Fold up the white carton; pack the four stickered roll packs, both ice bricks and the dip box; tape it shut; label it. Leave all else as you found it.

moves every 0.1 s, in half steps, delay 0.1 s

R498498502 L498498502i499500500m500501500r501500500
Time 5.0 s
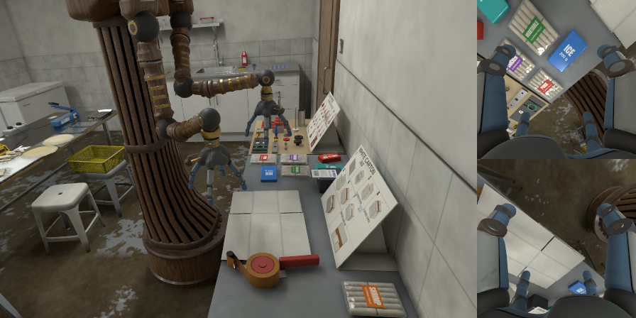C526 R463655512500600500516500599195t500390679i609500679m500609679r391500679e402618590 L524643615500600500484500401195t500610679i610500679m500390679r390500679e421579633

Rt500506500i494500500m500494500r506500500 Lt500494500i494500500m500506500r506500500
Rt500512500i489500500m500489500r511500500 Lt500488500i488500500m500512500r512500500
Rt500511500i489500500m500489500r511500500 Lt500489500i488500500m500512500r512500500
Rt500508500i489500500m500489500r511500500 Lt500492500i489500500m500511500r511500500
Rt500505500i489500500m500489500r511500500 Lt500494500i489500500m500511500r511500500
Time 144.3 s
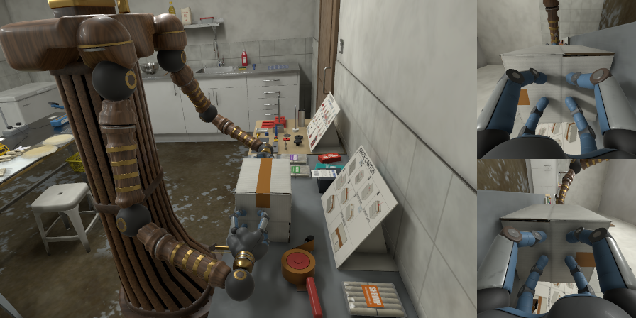C526 R496667468515500599570430489061t500459679i539499678m500540679r460500679e398647452 L510667545485500401430571511060t500540679i539500678m499460678r460501678e442626671

R505446511505502527500 L497444496505504527500m502500501e527468528
R508448513508502543500i502502502 L500446500506502543500e521472523
R510462515510502560500 L502460500508502560500e518480514
R508476515513502572500e497498494 L500474500509502572500m503500501e532474516
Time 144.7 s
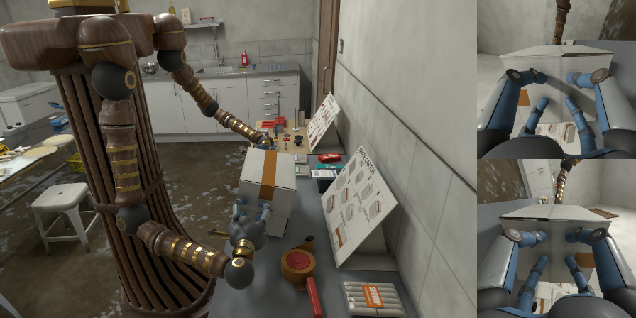C526 R497656468516500599583446487060t500460679i539499678m500540679r460500679e398648454 L510656546485501401417554513060t500540679i539500678m499460679r460500679e444620677

R508488515515500583500i503502502e495496489 L500484498509502582500e546462518
R508496513515500589500i504502502e496496485 L502492498512502590500e554458517
R508500515514500593500t500499500i503501502e485488464 L502496498514502593500e557456513
R508502515516500593500e481486459 L502498500512502592500e557456510
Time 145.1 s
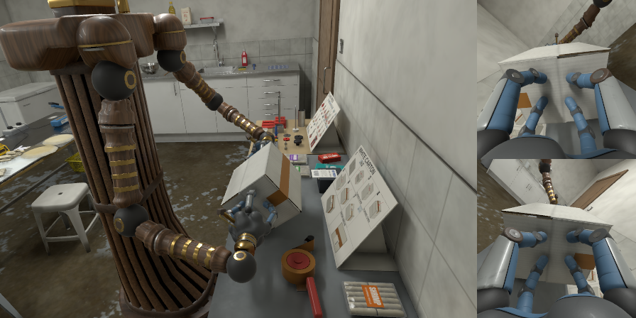C526 R499652470516500599599506484059t500461679i540501679m500539679r460500679e397647451 L512653547485501401401493515060t500539679i539500678m501460679r459500679e452612683

R506502515514500591500e490488470 L500496498512500592500t500501500
R506500515514500591500e495490477 L502496498512500590500m501500500
R506500515514500591500i502499501e495490475 L502496498513500588500e527484497
R506502515515498589500e497490473 L502498498513500588500e503508492
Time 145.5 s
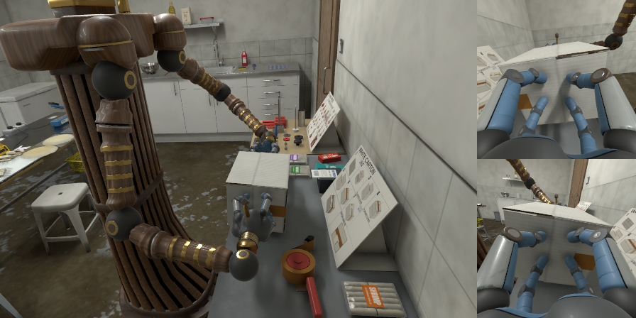C526 R501653472517499599570570489060t500460679i541502679m500540679r460500679e394644443 L513653549484501401430429510060t500540679i539500678m501460679r459499679e464600686

R504500515511498572500i501498501m500501501 L500498498509500572500e499512492
R500500512505498535500 L499496496504498535500r501501500
R499500510501498508500 L497496494499498508500i501500501m500500499r502501500
Ri500498501
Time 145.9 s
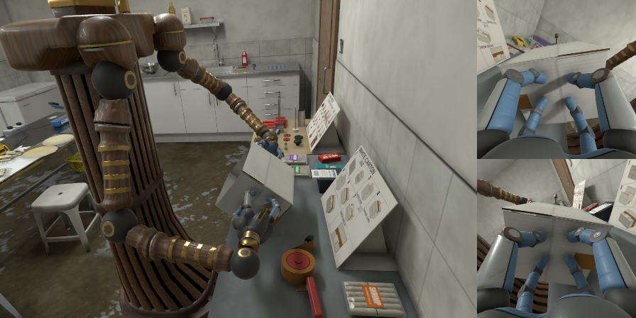C526 R502653473517500598528596495060t500460679i541501679m500539679r460500679e392642439 L514653550484501401472404503061t500540679i539500678m501460679r459499679e465600686

R497498508
R499498510504496519500i500497501m499502500 L499498494502500518500r501502500e501508494
R502500512511496556500 L503500496509498558500e501508494
R506506515515498583500 L504504499513498582500m499500501r501503500e501508492
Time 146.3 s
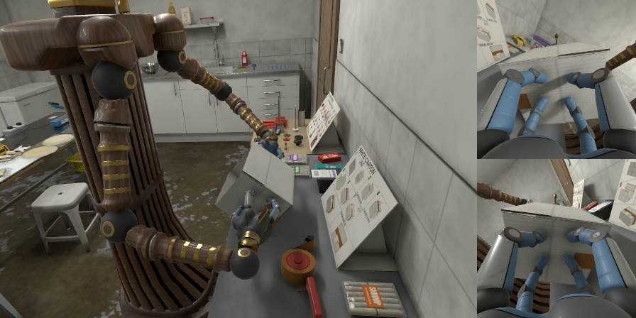C526 R502653473517500598521598496060t500460679i540501679m500539679r460500679e392642439 L514653550483501401478402503061t500540679i540500679m501460678r460499679e465600685

R506514517515498589500m500502501 L504514501514498591500e502514488
R506524517515496585500 L504524501513498586500e500520486
R506536515514498575500 L504534499510498574500e493534479
R506542515511498558500 L504542499510498560500e485542474
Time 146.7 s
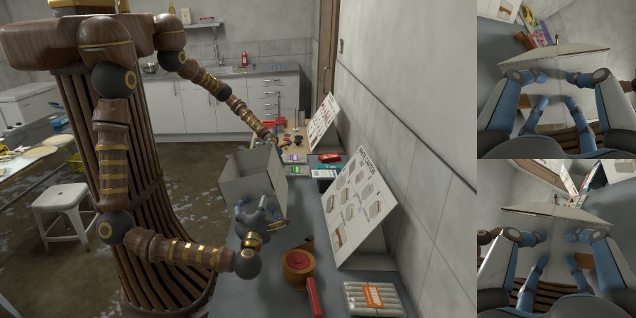C526 R504657474517500599458591507061t500460679i540500679m500540679r460500679e393639433 L516657552483500401542409493060t500540679i540501679m500460679r460500678e465602684

R506546517507498539500m500501500 L504546501507498541500i500499500e484544472
R504542517505498523500 L502542500503498523500m500499500r500502501e486540472
R502534512503498510500 L499534496503500510500e487534474
R499524510i500499500 L497526494i501499500e489528478
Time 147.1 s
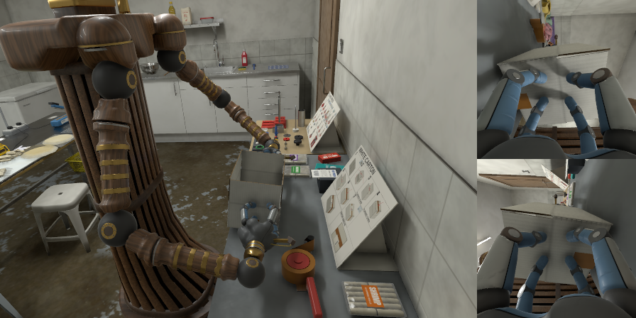C526 R505667476517501599431572511061t500460679i540499679m500541679r460500679e396638431 L518666553484500401569428489060t500540679i540500679m500461679r460500679e462610679

R499514508m500499500 L495518491e488524484
R499508504i501501500 L498510498500498500500e487520488
R497504494i501503501 L501504508m500498501e484512496
R493496477 L503496525e479508503
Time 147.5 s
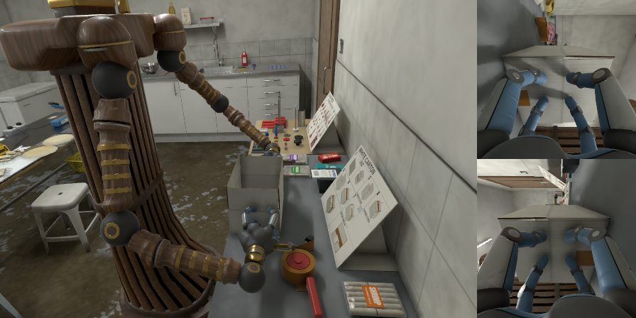C526 R505671476517501599430571511061t500460679i539497679m500541679r460500679e397638431 L518671553483500401570429488060t500540679i540500679m500461678r460501679e459615676

R490484454 L506484545m500500501r500499500e466508510
R491474448489498491500t500496500i504501499m500504500r495500500 L507464555507500491500t500504500i504500500m500496500r495498500e457500521
R493466463464496467500t500490500i510500499m500510500r489500500 L507436553522502471500t500510500i510501500m500491499r490498499e461468549
R493464479442490450500t500485500i515500499m500515500r485500500 L515424552534506454500t500514500i515501500m500485499r485499499e493424572
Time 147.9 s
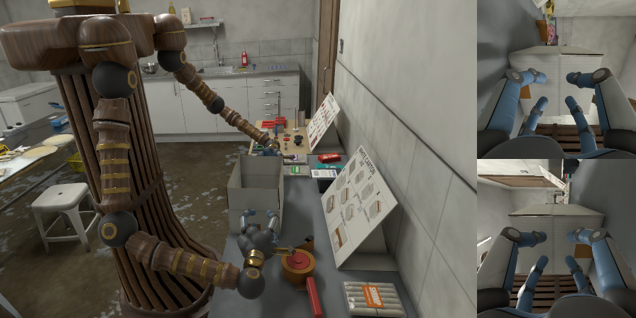C526 R504668468516503599432573508062t500459679i541500679m500541679r459500679e397635426 L519667562484502401568428487063t500541679i541499679m500459679r459501679e451616678

R494464485435484445500t500483500i517500500m500518500r483500500 L537436555539510449500t500517500i517500500m500483500r483500500
R498466484436478447500t500488500i513500500r487500500 L557462556539514449500t500517500i518500500m500482500r482500500
R498468484436472449500 L572488550539518451500t500517500i518500500m500482500r482500500
R496468485436466453500 L579504547538520453500t500517500i518500500m500482500r481500500
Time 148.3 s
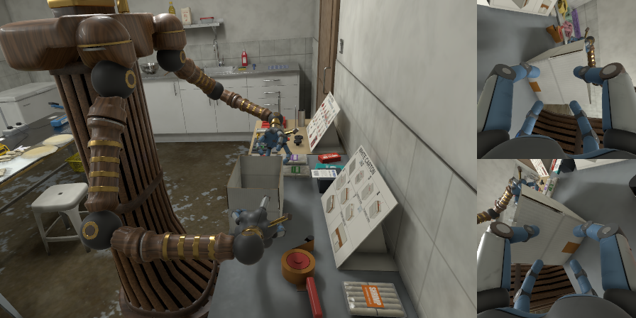C526 R503662463514542590468587464100t500440679i559500679m500559679r441500679e391628417 L527655574485536408536415461101t500561679i560500679m500440679r441500679e455597692

R496466487437458457500e515442433 L579508547540524455500t500517500i518500500m500481500r481500500e583414501
R496466487438452462500e529432429 L579506547542526457500t500516500i518500500m500482500r482500500e588410493
R494468487440448468500e541428431 L581508545542528459500t500511500i512500500e585416483
R494470487441446474500e555424435 L579508545541532463500e584420473
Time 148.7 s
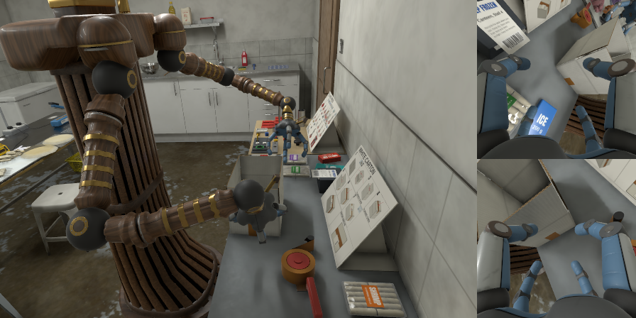C526 R503656459510577563515561422104t500438679i562500679m500562679r438500679e393616402 L546658586487567427497426433146t500583679i582500679m500417679r417500679e472579693

R494470487442442480500e568416440 L579508547543536465500e584424463
R490472487452438484500e563420450 L579510545545538468500e583428452
R488474484474438482500e531440464 L579512543546538472500e580434440
R484478480492436483500e501456476 L580514539546540476500e582444430
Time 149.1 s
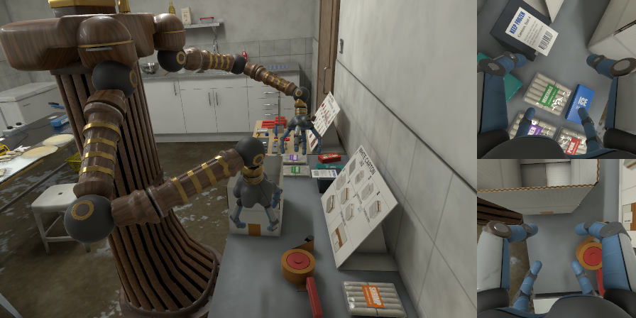C526 R501651455504596528559520422104t500438679i562500679m500562679r438500679e405598389 L564661597492589455460456420157t500589679i588500679m500412679r412500679e490562686

R483480476498436484500 L583514529545542480500e584452414
R481482475498436484500 L587518515545544484500
R481484477498436484500 L589524502536544487500
R481484479498436484500 L588526493525544491500
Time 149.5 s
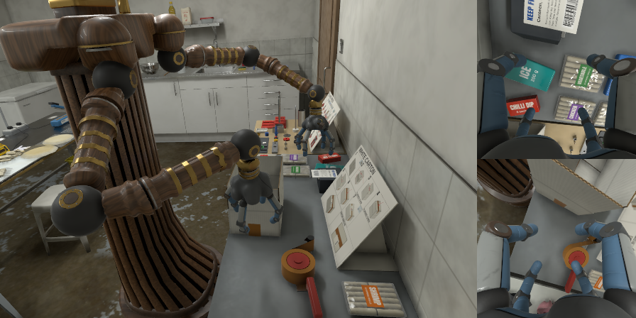C526 R498646450504597525592506460104t500438679i562500679m500562679r438500679e403589384 L584665605497599488429490430158t500589679i588500679m500411679r412500679e508553668

R480484481496436483500e484466486 L588528489513544496500e550534396
R480486485496436483500e485468488 L572526489504536497500e538536412
R483496494498436484500e491480493 L535516496502518498500
R487508504498436484500e497488494 L504506503500504498500
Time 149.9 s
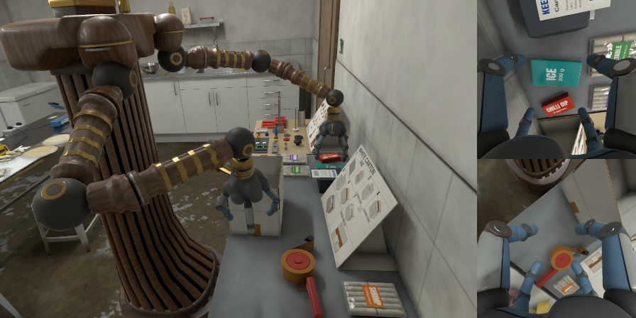C526 R494643445504597525599493510104t500438679i562500679m500562679r438500679e398582381 L604671603499600500410499456158t500589679i588500679m500411679r412500679e519558648

R494516515496436483500
R500514518498448486500
R500508512499474494500 L498502502
R499502504498494498500
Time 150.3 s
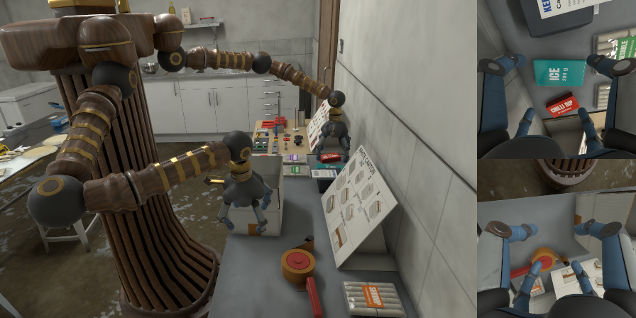C526 R493646447504597526583482554104t500438679i562500679m500562679r438500679e398580380 L605671603500600500409500458158t500589679i588500679m500411679r412500679e519559647

hold
R498498500500500500500
hold
R498498502
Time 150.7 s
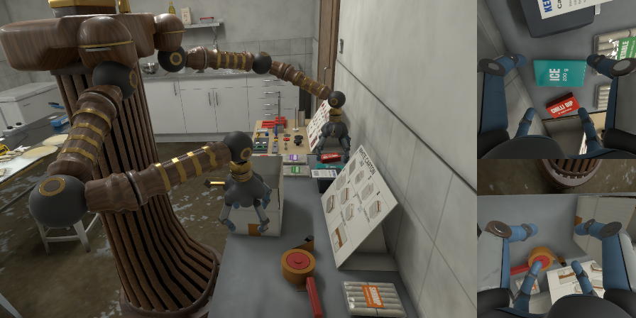C526 R493647447504597525581482556104t500438679i562500679m500562679r438500679e398580380 L605672602500600500410500457158t500589679i588500679m500411679r412500679e519559647

hold
hold
R499498504 L497500504
R499498506 L499500504
hold
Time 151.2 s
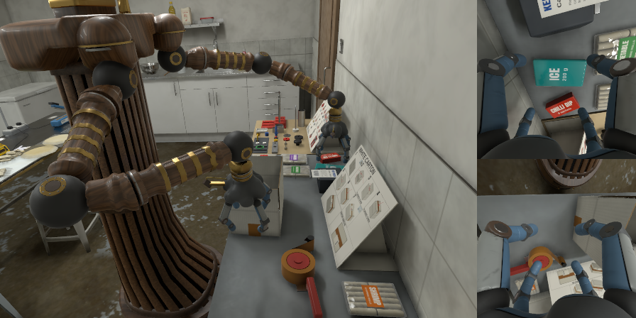C526 R493646448504597525581482556104t500438679i562500679m500562679r438500679e398580380 L605672603500600500410500457158t500589679i588500679m500411679r412500679e519559647

L498498502
hold
Lt500498500
L494520501t500494500i496500500m500505500r505500500
L486556498500502500500
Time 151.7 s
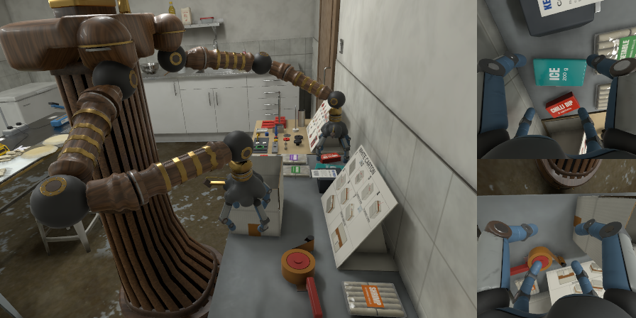C526 R493646448504597525581482556104t500438679i562500679m500562679r438500679e398581380 L605672603500600500410500457156t500588679i588500679m500412679r412500679e519559647

L484572496i496500500m500505500r505500500e499546474
L488568498i496500500m500505500r505500500e500542472
L492556499t500489500i480500500m500520500r520500500
L494548501t500502500i499500500m500502500r501500500
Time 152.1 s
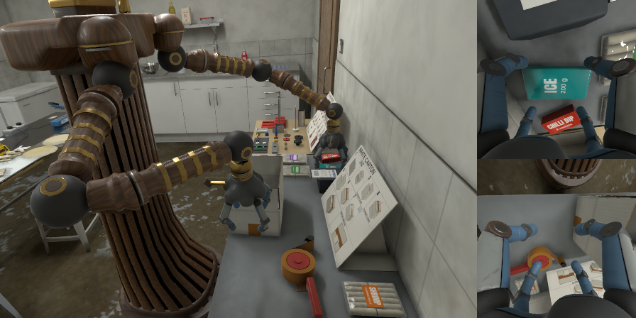C526 R493646448504597525581482556104t500438679i562500679m500562679r438500679e398580380 L602687603499600500409499458144t500582679i582500679m500419679r419500679e518567643

R498498502 L496530501t500493499i488500499m500513499r513500499
L498510500t500481498i473500496m500527496r527500496
L498506502t500465495i453500489m500546489r547500489
Lt500469494i455499488m502543488r543501488
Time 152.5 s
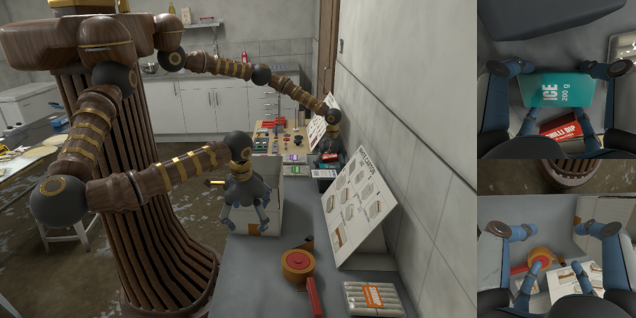C526 R493646448504597525581482556104t500438679i562500679m500562679r438500679e399580380 L602692603500600500409500458119t500572679i569502678m498433678r434498678e518572641

L496504501i459495489m505540488r540505488
L496502501500502500500t500473494i465488491m512534490r534514490
L496498499i465486490r534516490
L498490500i465485490m513534490r534518490
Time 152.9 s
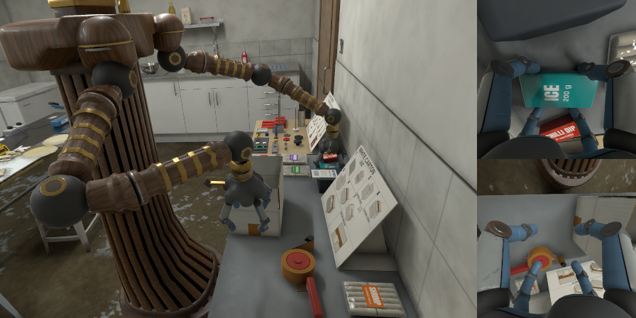C526 R493646448504597525581482556104t500438679i562500679m500562679r438500679e399581380 L602693603500600500409500458109t500569678i563508677m493440677r439491677e518572641

L498474500i465484490m514534490r534519490
L498454502i465483490m515534490r534521489
L494428499e506454519
L489400494i464481490m517534490r534523489e507432527
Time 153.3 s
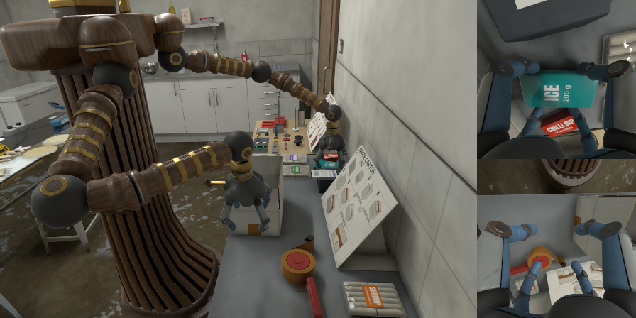C526 R493646448504597525581482556104t500438679i562500679m500562679r438500679e399580380 L602686602500600500409500459110t500569678i563507677m492440677r439492677e518569644

L469390478500498500500i464480489r534525489e504426533
L445398460500496502500i464479489m519534490r534526489e495430536
L430406448500496502500i463478489r533527489e494434529
L426410446500496502500i463477488m520534489r533529488e495436522
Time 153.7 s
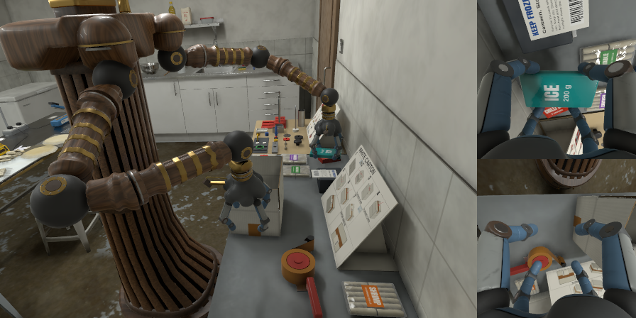C526 R493646448504597525581482556104t500438679i562500679m500562679r438500679e398580380 L593664596501600500410501457110t500569678i563507678m492439678r439492677e517552653

L424410446500494502500e496436516
L424410446497494504500t500472494i463475488m522534489r533531488e497440508
L423416443497496504500e498446502
L419422439500496502500t499473494i462473487m524534489e498452498
